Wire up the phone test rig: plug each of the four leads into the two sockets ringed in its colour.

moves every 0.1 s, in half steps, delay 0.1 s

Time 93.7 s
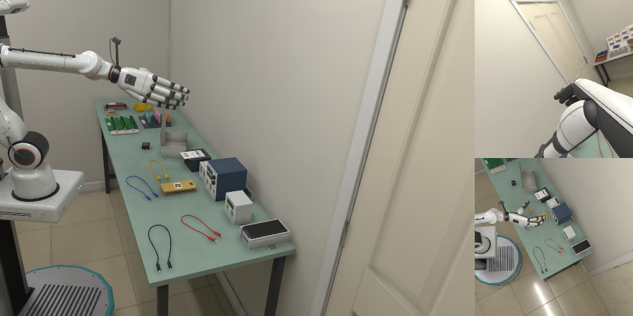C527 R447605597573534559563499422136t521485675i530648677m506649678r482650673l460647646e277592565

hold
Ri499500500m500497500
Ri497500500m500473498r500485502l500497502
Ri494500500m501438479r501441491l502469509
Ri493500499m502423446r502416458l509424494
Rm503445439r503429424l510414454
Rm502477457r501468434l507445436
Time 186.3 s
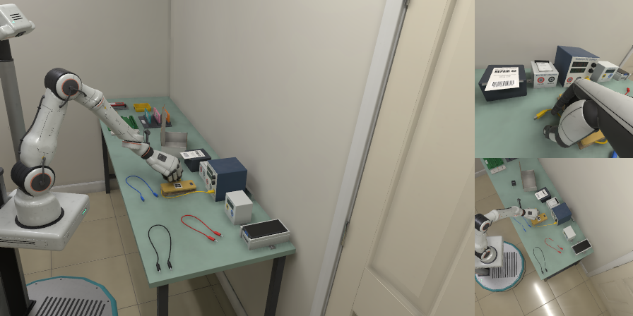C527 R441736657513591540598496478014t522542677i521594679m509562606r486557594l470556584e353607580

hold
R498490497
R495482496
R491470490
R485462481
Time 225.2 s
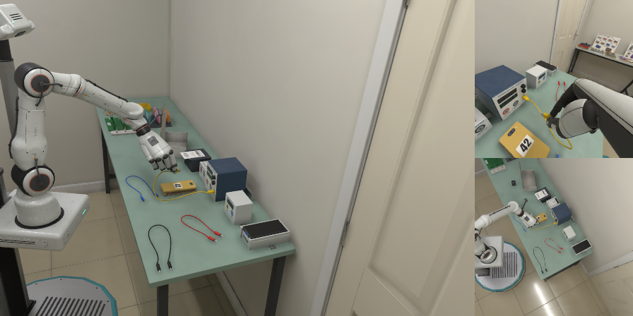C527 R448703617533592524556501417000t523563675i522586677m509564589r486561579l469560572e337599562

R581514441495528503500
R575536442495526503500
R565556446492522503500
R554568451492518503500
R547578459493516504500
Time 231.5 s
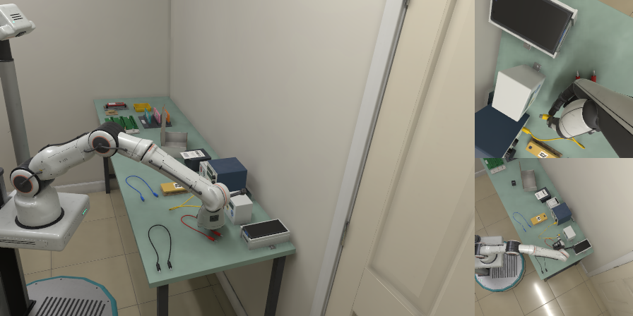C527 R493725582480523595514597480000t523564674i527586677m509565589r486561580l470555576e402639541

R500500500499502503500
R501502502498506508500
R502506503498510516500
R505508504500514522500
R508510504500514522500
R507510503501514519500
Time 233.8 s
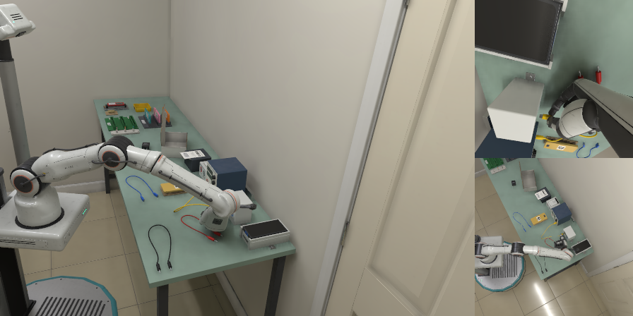C527 R501729585493517598483597483000t523564674i527586677m509565589r486561580l470555576e409651541

R505498504
R504498502
R503498501
R504496502
R504496502
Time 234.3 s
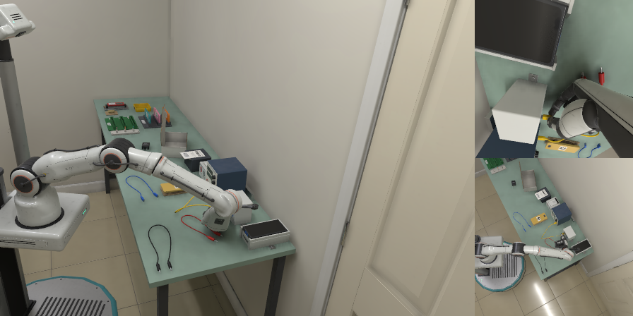C527 R502729585494517598483597483000t522564674i527587677m509565589r486561580l470555576e410654541

hold
hold
R505496504
R508498504
R509498506
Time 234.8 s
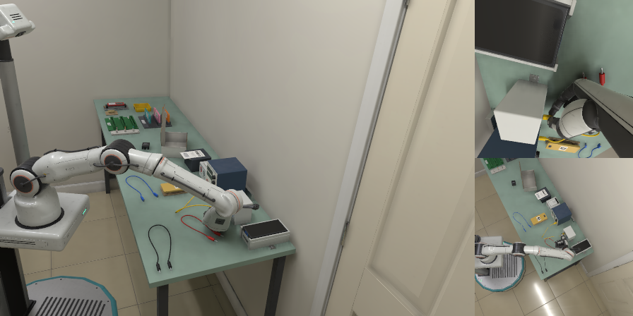C527 R503729585494517598483597482000t521564674i527587677m509565589r486561580l470555576e410655541

R510496508
R509494510
R509494510
hold
hold
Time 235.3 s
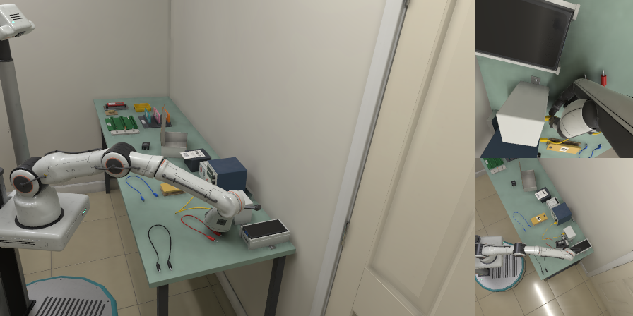C527 R505730585493517598482597482000t518566673i527587677m509565589r486561580l470555576e411658541

hold
hold
R503488512
R504486517
R505486518
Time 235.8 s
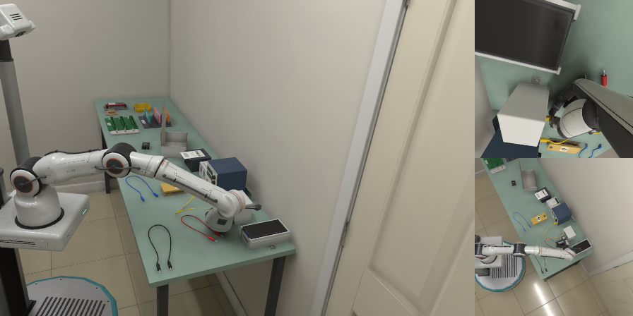C527 R505730585494517598482597482000t518567673i527588677m509565589r486561580l470555576e411658541

R507486522
R509486520
R509486520503500498500
hold
hold
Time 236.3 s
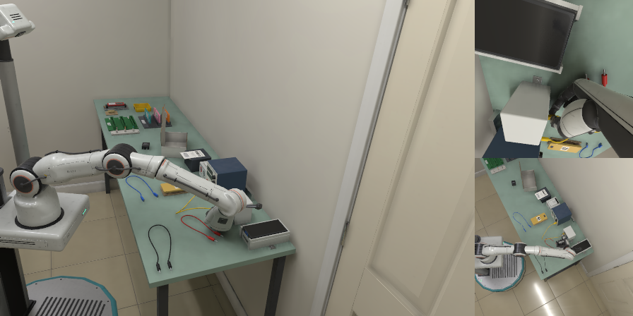C527 R506729586493518598481597482000t516569672i527589678m509565589r486561580l470555576e412659542

hold
R502488518
R498488516
R496488515
R495488513
hold
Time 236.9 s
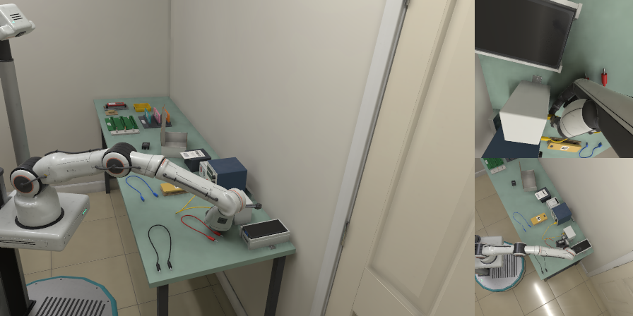C527 R505729586494517598482597482000t517569672i527589678m509565589r486561580l470555576e411657542

hold
hold
R502488511499500503500
R503488508498500508500
R504488507498498511500
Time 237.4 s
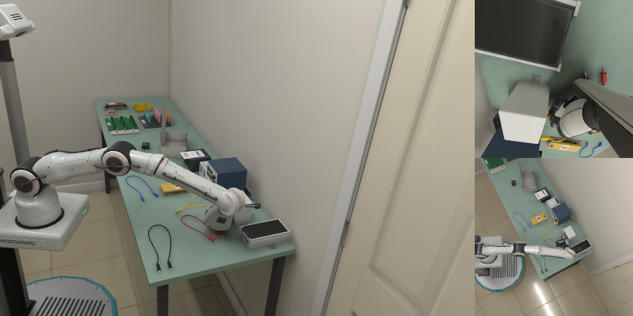C527 R505728586494518598480596481000t518569672i528589678m509565589r486561580l470555576e411657542

R504488507498498511500
R504490507
hold
hold
R504492509
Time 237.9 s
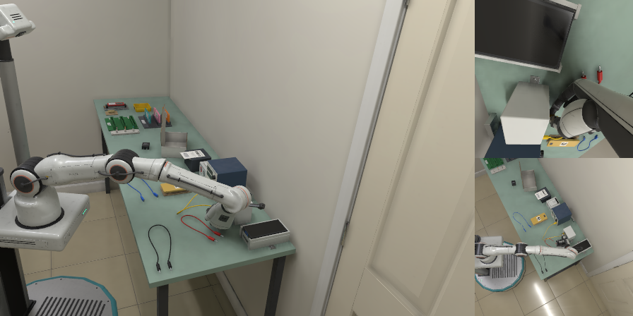C527 R505728586492520598473594478000t518569672i528589678m509565589r486561580l470555576e413665542

R507490510
R509490513
R510488515
hold
hold
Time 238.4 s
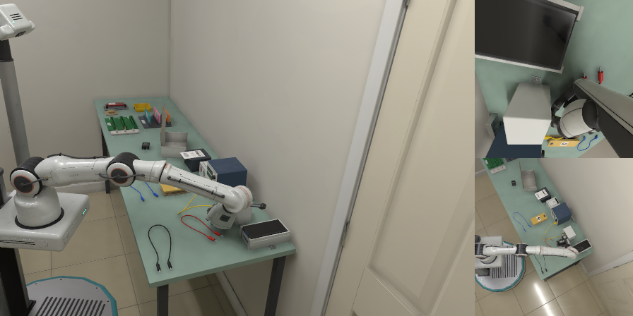C527 R506728586492520598472594478000t517569672i527590678m509565589r486561580l470555576e414668542

R507488510
hold
hold
hold
R501492504t508518492i501472490l500499501
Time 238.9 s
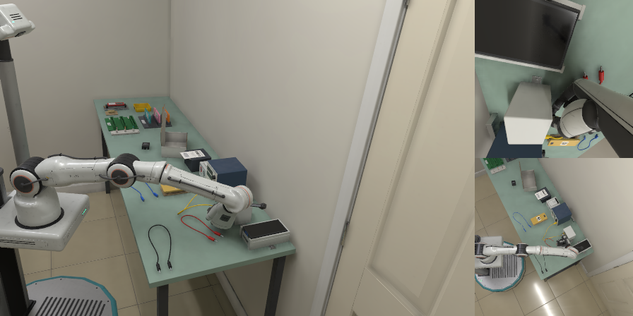C527 R507728587492520598472593478000t517569672i527590678m509565589r486561580l470555576e414669542

R496494501t502506498i500490498l500500501
R494496499503500493500t499500500i500501500r500500499l500501500
R494496499503500493500t500499500i500501500r500500499l501501500
R494498499503500493500t500499499i500502499r500500501l501500500
R495500496503500493500t500498500i500501500r500500501
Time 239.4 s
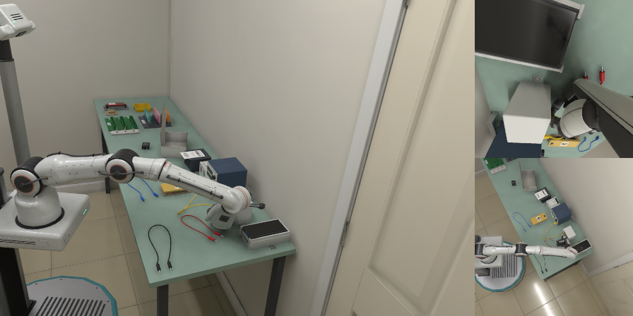C527 R506728587492519598475595480000t516567673i527592679m509565589r486561580l469555576e413664542

R495498496501500494500t500491501i499505500m500499503r500499502l501500501
R496498498t503477503i497508500m500498509r500497504l501500502
Rt504477503i496505500m500497510r500498504l501500502
Ri496501500m500498510r500496506l501500502
R499498498t502493501i498498500m500500508r500499508l501500502
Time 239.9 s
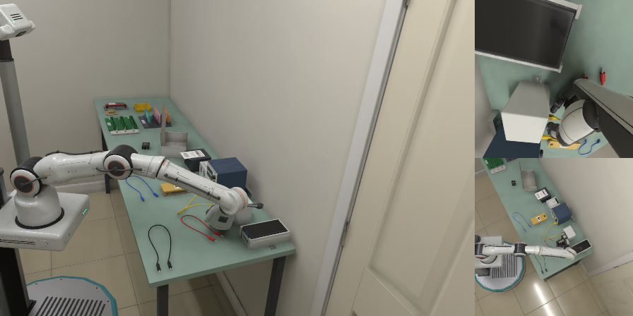C527 R505728586493518598478596481012t519547675i524599678m509562597r486558584l470554578e412660542

R499498491502500496500i499496500m500500503l501500503
R497498481503500491500t501499501i499496500m500501503r500501505
R493494471499504484500i499495500l500500502
R489490466493508478500r500500502l500501502
R486482468484512477500
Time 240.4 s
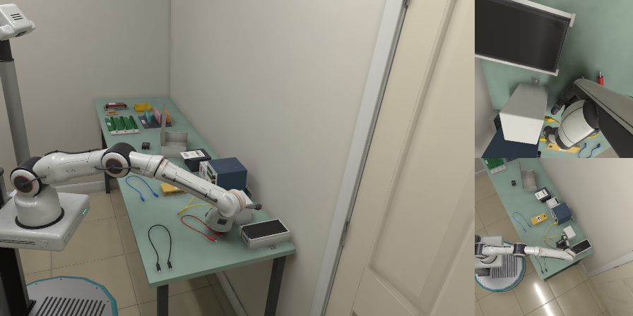C527 R505728583495518598484597482017t521540676i522595678m509562604r486557593l470554582e410655540

R482480476477514477500l500501502
R480478482472516480500t500499500
R480478485472518483500m500500501
R481478486470518484500
R481478486468518485500
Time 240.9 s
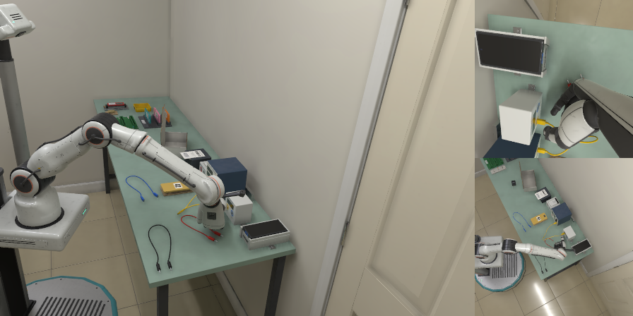C527 R502724576513535593501594465016t521540677i522593678m509562605r486557594l469555585e395629542

R481478486469518487500
R478478486469516490500
R474476484468516492500
R474476484467516494500
R473474482466516496500
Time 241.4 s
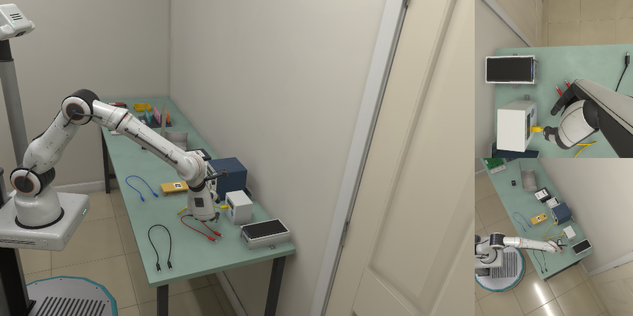C527 R497720571532556576504580440017t521540677i522593678m509562605r486557594l469555585e378614549

R473472482467516498500
R473472482467516501500
R473474482468516502500
R473478482469516501500
R479480483472514502500
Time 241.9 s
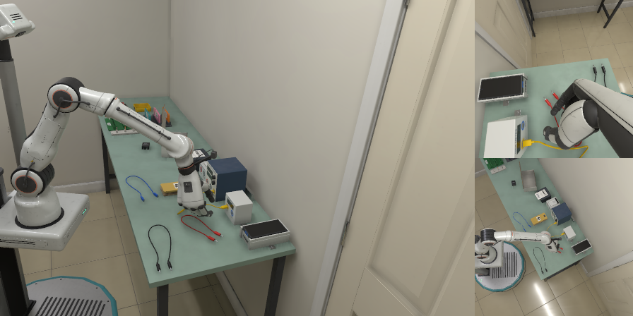C527 R491714564544575550494558419017t521539677i522593678m509562605r486557594l469555585e366607554

R484484487478510503500
R488486489482508502500
R490490492487506502500
R494494494492504503500
hold
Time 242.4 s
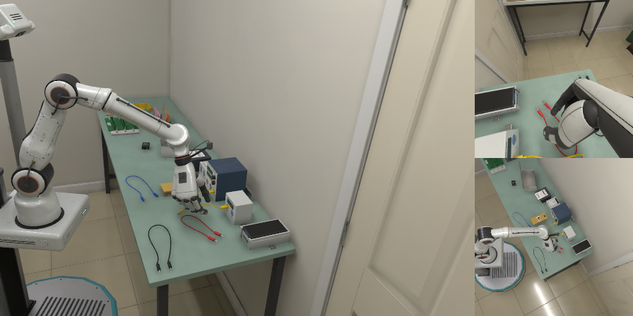C527 R487710560547583532486542410017t521539677i522593678m509562605r486557594l469555585e363606557

hold
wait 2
Rt500499500i499503500
Rt500487503i499516503
Rt500468503i499535502
Rt500454499i499542499
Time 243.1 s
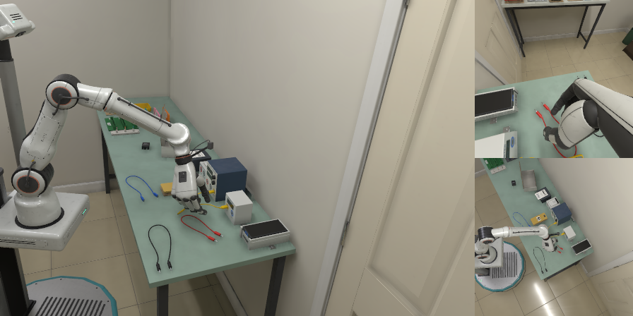C527 R486710560546584530485541410022t521537677i521598679m509562606r486557594l469555585e363606558

Rt501461496i501537495
Rt500475496i501522496
Rt500489498
hold
hold
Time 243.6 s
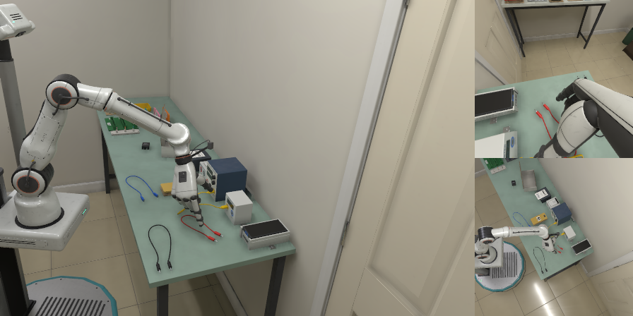C527 R486710560546584530485541410099t521485675i521648676m509562606r486557594l469555585e363606558

R494498494497504499500t500510501i500495501
R487500487494508499500t500515501i500490501
R480504477491516501500t500515501i500488501
R472506469486522505500t500512500i500491499
R467508462482526505500t500512500i500491499
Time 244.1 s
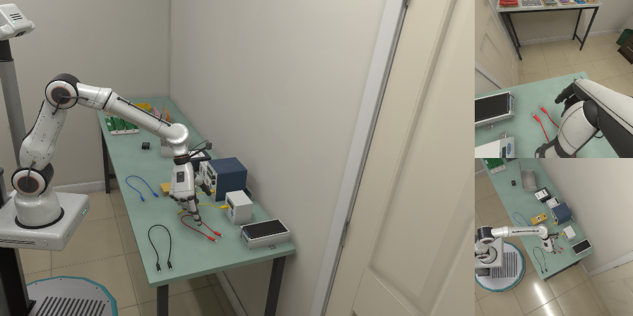C527 R484711557548585523479537410079t521499677i521636679m509562606r486557594l469555585e363606558

R465508456480528506500t500512500i500489500
R464510454481530508500t500512500i500487500
R464510454481530508500t500510500i500487500
R466512457481530508500t500509496i500488495
R466514457481530511500t500509491i500488487
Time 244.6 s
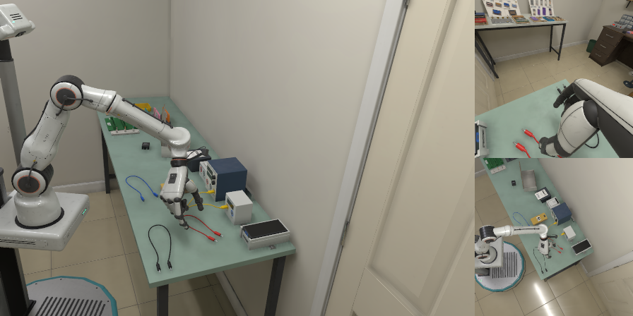C527 R475713544545589497454520413052t521516677i521618678m509562606r486557594l469555585e366607559

R468518456482530512500t501510484i502488480
R468520456482530512500t501507485i502489484
R468524456483532514500t501503491i502490492
R471528457486530515500t501506493i501490498
R472530459486530515500t502511496i501495500
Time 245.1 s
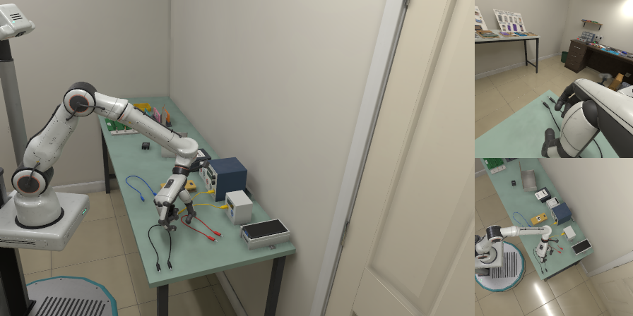C527 R466719531531591472430501428029t523530659i524598657m509562606r486557594l469555585e377613561

R470530460486530515500i501495500
R475528464487526513500t501507499
R478524467490522514500i500497500
R482520473493518512500
R487516480494514509500t500502500
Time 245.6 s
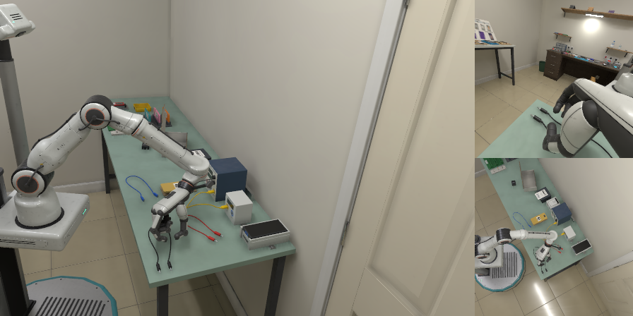C527 R458726520509589456416484449013t524542655i525590657m509562606r486557594l469555585e390623559

R490510485496510505500t500499499i500498499
R493504490497506502500t500504498i501493497m500500497r500500497l501501498
Rt500500499i500499500m499500500r499500500l501500500
Rt500501501i500502501m500500501r500500501
Rm500500502
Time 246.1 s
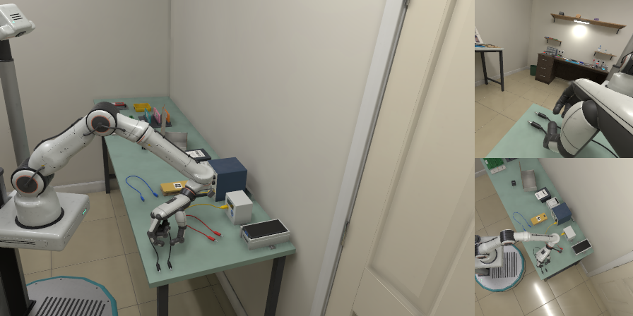C527 R455729517501588453413478457008t524544653i525586655m509562604r486557592l470556583e394628558

hold
hold
R503508491500504500500
R509516477501510502500
R516530463501516502500
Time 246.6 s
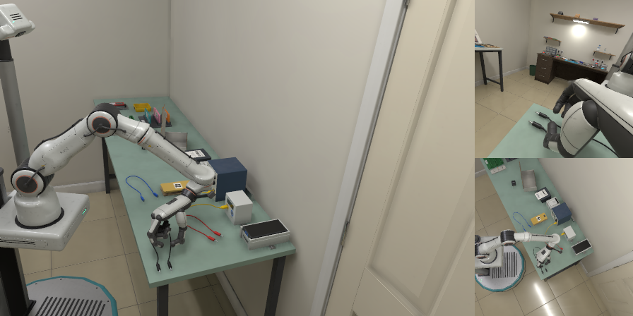C527 R456730515500588453412478459010t524544655i525589657m509562606r486557594l470555585e395629557

R519540456500520500500
R513546462500516500500
R509542477502508499500
R503528491
R499518496
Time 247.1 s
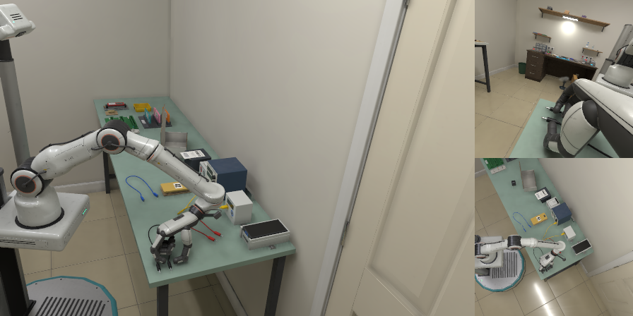C527 R460741507493589454407477471010t524544655i525589657m509562606r486557594l470555585e404641552

R497508499
hold
hold
Rt499497501
hold
R494502499498496504500
